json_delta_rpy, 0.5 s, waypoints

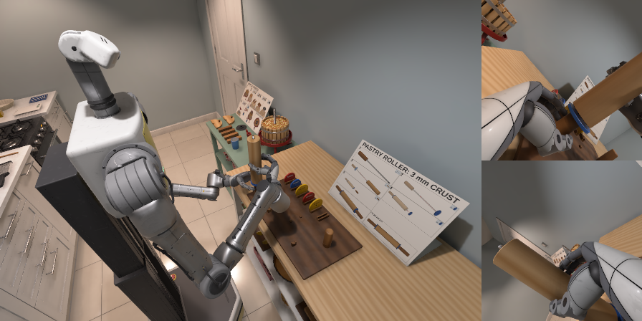R 505 40 1088, -34 94 -1, 94 34 -1, 48, tips 13 17 134, 26 81 135, 7 81 135, -11 46 61. L 501 50 927, 31 -95 0, -95 -31 -2, 35, tips 14 -25 134, 25 -76 135, 7 -76 136, -11 -77 132. Base. Camera 165 -694 1752, 27 73 -63, 90 -42 -10

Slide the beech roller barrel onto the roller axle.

{"right": {"position": {"x": 0.1, "y": 0.1, "z": -2.3}, "rotation": {"roll": -0.1, "pitch": 0.0, "yaw": 0.0}, "grip": 0.32, "thumb": {"thumb_x": 2.0, "thumb_y": 36.0, "thumb_z": -9.0}, "index": {"index_x": -2.5, "index_y": -18.2, "index_z": -4.1}, "middle": {"middle_x": -1.2, "middle_y": -17.4, "middle_z": -5.3}, "ring": {"ring_x": 0.0, "ring_y": -0.7, "ring_z": 0.4}}, "left": {"position": {"x": -0.1, "y": -0.2, "z": 0.0}, "grip": 0.27, "thumb": {"thumb_x": 1.0, "thumb_y": -4.0, "thumb_z": 0.0}, "index": {"index_x": 0.0, "index_y": 4.0, "index_z": 0.0}, "middle": {"middle_x": -1.0, "middle_y": 6.0, "middle_z": 0.0}, "ring": {"ring_x": 0.0, "ring_y": 6.0, "ring_z": 0.0}}, "base": {"forward": 0.1, "left": 0.0, "turn_left": 0.0}}
